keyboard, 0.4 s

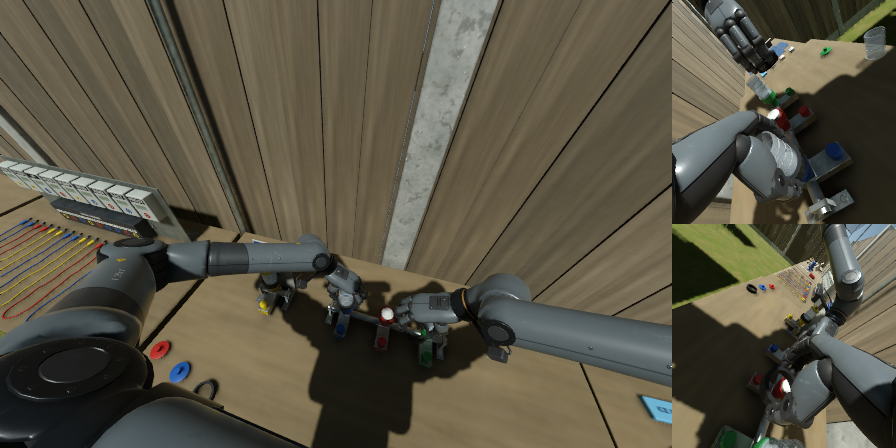R 203 569 228, 1 100 2, -94 0 34, 53, tips 17 13 123, 27 82 124, 6 82 125, -15 76 121. L 29 654 352, 1 100 -1, -96 1 27, 53, tips 17 -13 123, 27 -81 125, 6 -83 124, -15 -76 121. Base. Camera 776, 0 68 73, 100 0 0

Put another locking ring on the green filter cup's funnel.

R> d67 r14 w37 q2 x15 L> x15
